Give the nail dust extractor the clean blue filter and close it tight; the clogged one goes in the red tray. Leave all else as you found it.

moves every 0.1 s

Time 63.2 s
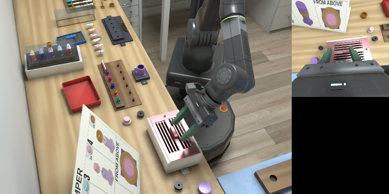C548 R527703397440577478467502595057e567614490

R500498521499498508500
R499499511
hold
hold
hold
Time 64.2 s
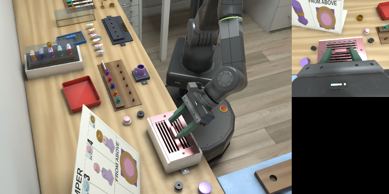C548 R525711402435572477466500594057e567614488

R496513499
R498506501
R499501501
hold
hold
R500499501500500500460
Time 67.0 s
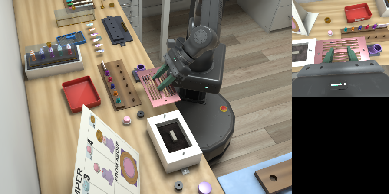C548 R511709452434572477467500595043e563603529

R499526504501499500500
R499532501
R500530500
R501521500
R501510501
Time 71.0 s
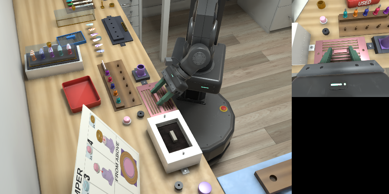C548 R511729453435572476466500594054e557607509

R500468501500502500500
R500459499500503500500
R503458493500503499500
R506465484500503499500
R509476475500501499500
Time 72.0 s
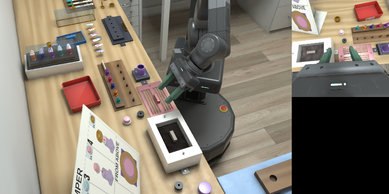C548 R517705433437574478468501595058e563605516

R516497453
R516497452500498499500
R515497455
R513497460
R510497470
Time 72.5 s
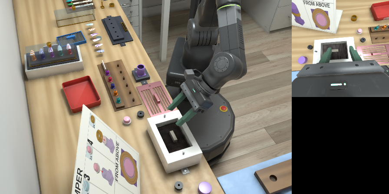C548 R525704408438575478466500594058e566610498

R507498481500500499500
R503498491
hold
hold
hold
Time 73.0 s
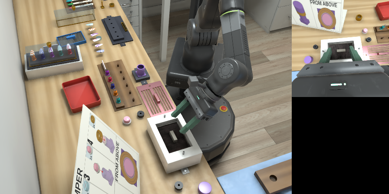C548 R527704403439576478466500594058e567612494

hold
hold
R500499502
hold
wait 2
R498509501
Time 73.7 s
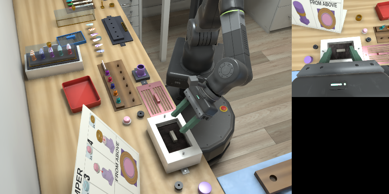C548 R527704403439576478466500594058e567612494

R496520500
R494527498500500501500
R494528498
R495525498
R496519499
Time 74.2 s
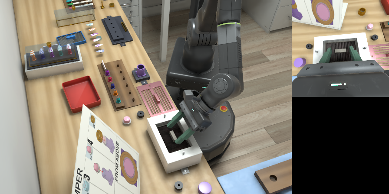C548 R524718402438575478466500594058e566616486

R497510500
hold
hold
R500499501500500500460
R500499501500500500460
R500499501500500500460
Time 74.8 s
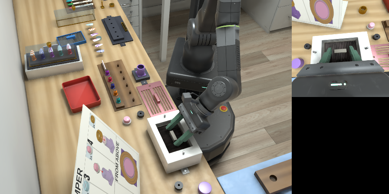C548 R524720401438575478466500594047e566617484

R500499501500500500460
R500499501500500500490
R500499501500500500490
R500498501500500500490
R500490501
R500481501
R500475501499499500500
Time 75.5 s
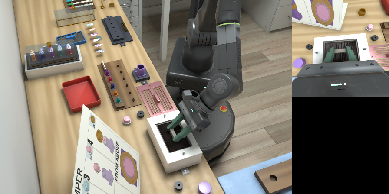C548 R524716402438575478466500594039e566615486

R499473502
R494477505500499500500
R487482510500499500500
R474488519
R463493527500501500500
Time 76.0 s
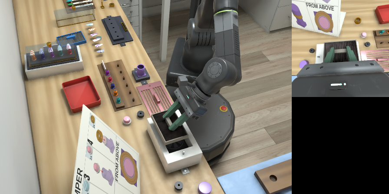C548 R518705406439575476464500593039e564611495

R457497531500502500500
R456499533500503501500
R455499533500503501500
R455499533500503500500
R455499533500503500500
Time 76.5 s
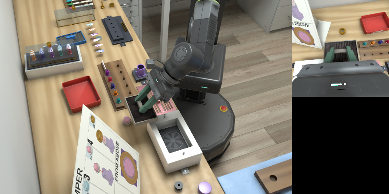C548 R494705423438575479469500595039e556608505

R455499533500503500500
R455499533500503501500
R456499533500503501500
R456499533500503500500
R456499532500503500500
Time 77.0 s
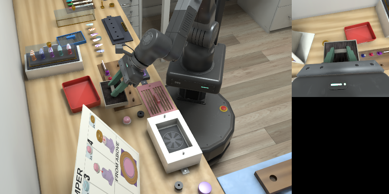C548 R469705441437575482474500596039e550607511

R455499532500503501500
R456500532500503501500
R459503530
R464507526
R476513517
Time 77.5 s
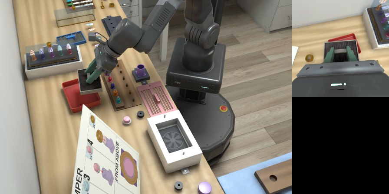C548 R447706458436575484477501597039e541608513

R489519508500499501500
R498521502500498501500
R501518501500498500500
R501510501
R501503500
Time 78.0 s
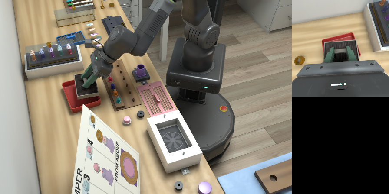C548 R443716460436575483475500597039e535610510

hold
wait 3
R502499500
hold
R502499500
hold
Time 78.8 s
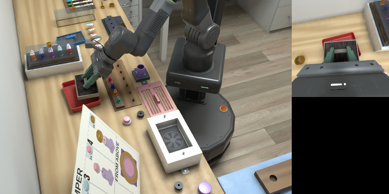C548 R444716460436575483475500597039e535610510

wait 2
R493501498
R487504496501499500500
R486511495
R489515496
R494518498
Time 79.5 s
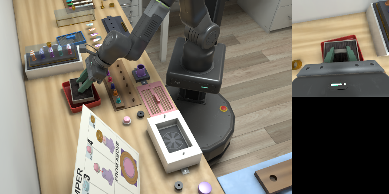C548 R438720458436575483474499597039e529613506

R499518500
R502514501
R502509501
R501503500
R501502500
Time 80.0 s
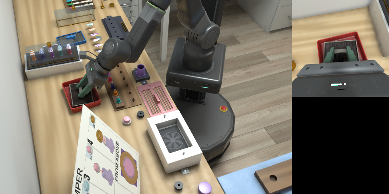C548 R438726458436575483474500597039e524616505

hold
hold
R501499500500500500500
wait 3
R501500500500500500515
hold
hold
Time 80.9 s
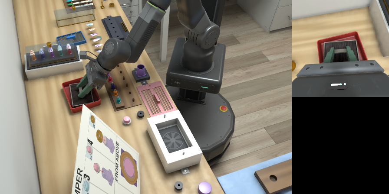C548 R438726458436575483474500597039e524616505

hold
hold
hold
R500489500
R500478500500499500476
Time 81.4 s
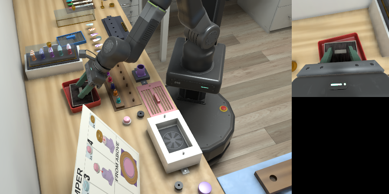C548 R437724458436575483474500597054e525615505

R501466500498497502500
R502461504497495505500
R505464516497495505500
R508473530498495504500
R511484542500496502500
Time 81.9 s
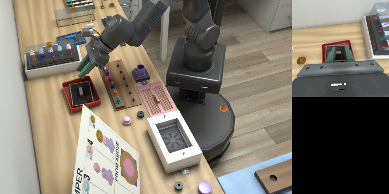C548 R440707467433570474465502594029e537608516

R514494551
R515499554
R514500552501500500500
R511500540501501500500
R508501527
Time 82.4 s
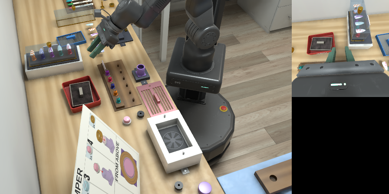C548 R447706492433570475465501594029e548604529

R505500521501501500500
R505500521
R507500522500502499500
R507501533500503499500
R506500546501504499500
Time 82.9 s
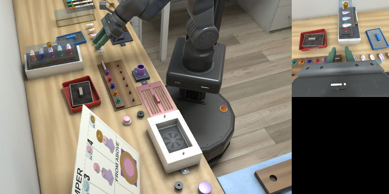C548 R450706507433570477468500595029e554604533

R501500555501504499500
R494500555501504500500
R482500551501503500500
R472500545
R461500538501499501500
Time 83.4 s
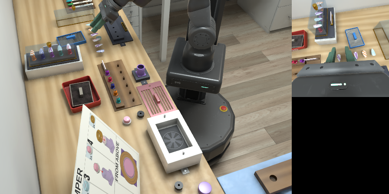C548 R442706534432571481473500596029e550604538

R455499530501497502500
R452501525501495502500
R453503523501494502500
R463508517501493500500
R477514510501494498500
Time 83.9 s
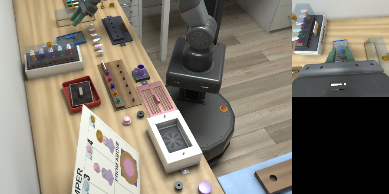C548 R419709547434571475462498593029e528610546

R490518504500495497500
R498519500499496497500
R501512499
R501504499
R501500499500500500500
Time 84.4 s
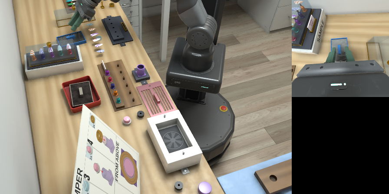C548 R417716548438573471458500591029e520613549

hold
hold
R499505498
R497511496
R495518493
R494521492
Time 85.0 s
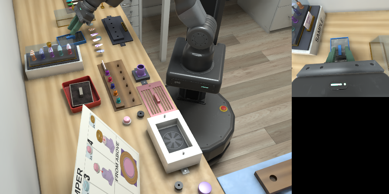C548 R415722546438573471458500591029e516615549

R495519494
R497514495
R499507497
R500502499
hold
hold
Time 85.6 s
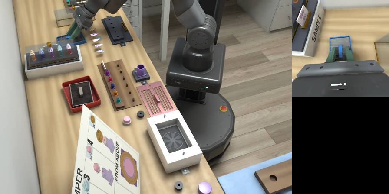C548 R414727544438573471458500591029e510618549

hold
hold
R500499499
R500499498
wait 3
R501500500500499500470
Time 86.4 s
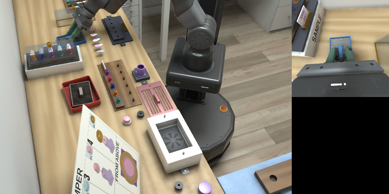C548 R413727544438573471458500591029e510618549

hold
hold
R500499499
hold
hold
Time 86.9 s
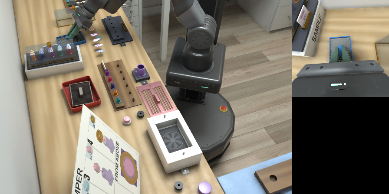C548 R413727544438573471457500590010e510618549

R501495499
R501486499
R501474500
R501460500
R501451500
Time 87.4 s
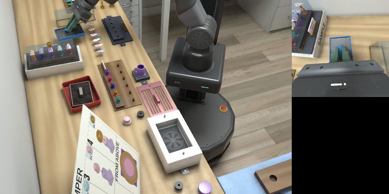C548 R413714544438573471457500590010e517614549

R501447499500499500500
R501446499
R502445498500499499500
R505448493500497499500
R513456484501495499500
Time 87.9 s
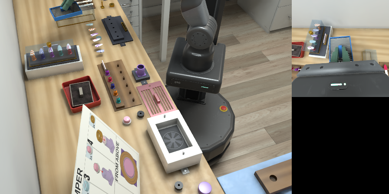C548 R415685542440573469454500589010e532608546

R521466473501492499500
R529480463501490499500
R534492457501488499500
R536498454501487499500
R536499454500487498500
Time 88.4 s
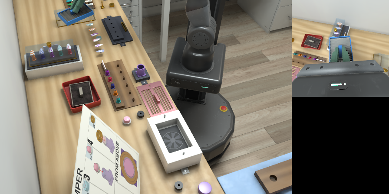C548 R431678521448575459437499578010e546605540

R536500455500487498500
R536500455500487499500
R536500455500487500500
R536499455499487500500
R536499456499487499500
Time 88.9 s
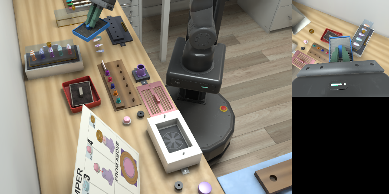C548 R450678496461576449421500561010e558603536

R536500456500487499500
R537500455500487500500
R536499455500487500500
R536499456499487500500
R536500456499487500500
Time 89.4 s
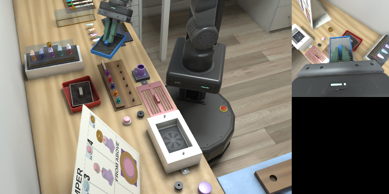C548 R469678472474576441408500540010e565603536

R536500456500487500500
R536500456500487500500
R536499456499486500500
R536499456499486499500
R536499456499487499500
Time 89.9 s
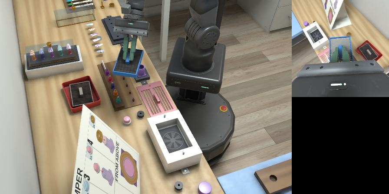C548 R488678448490577437401500516010e564603536

R536500456499487500500
R536500456499486500500
R536499456499486499500
R536499456499486499500
R536499456498486499500
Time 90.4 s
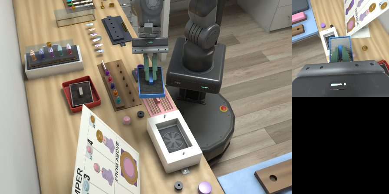C548 R508678424506576436400500491010e558604531

R536499456498487499500
R535502457497487499500
R534508459497487499500
R529518465497489499500
R520532475497492500500
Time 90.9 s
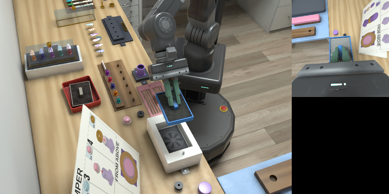C548 R525684403522573436405501469010e550606518

R511543486498495500500
R504547495
R501543499500499500500
R500531501
R500518501
